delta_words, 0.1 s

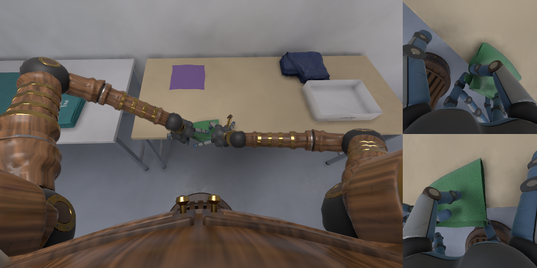R 75 885 465, -33 79 51, 44 61 -66, 61, tips 0 -40 179, 146 0 158, 0 41 179, -140 0 162. L -84 864 447, 13 95 27, -12 -26 96, 8, tips 0 14 175, 115 0 177, -1 -14 175, -123 0 175. Base. Camera 1703, 0 89 47, 100 0 0

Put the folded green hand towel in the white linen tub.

R right 1 up 1 near 3 close 9t500505500i500500499m500495500r494500495 L right 0 tipaway 0 close 8t500497498i500500500m500507496r494500496 B500500500
